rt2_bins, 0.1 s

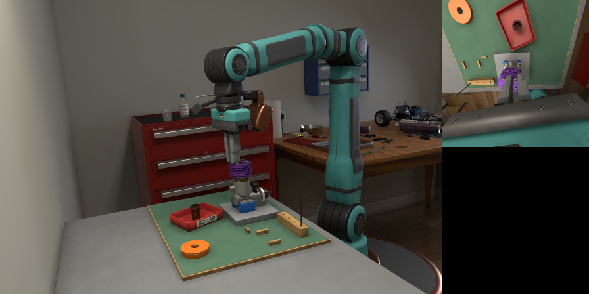R 521 220 158, 0 0 -100, 21 -98 0, 11. Camera 803 1072 372, -28 -94 -20, -95 30 -8

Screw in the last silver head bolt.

0 128 127 128 128 128 128 254
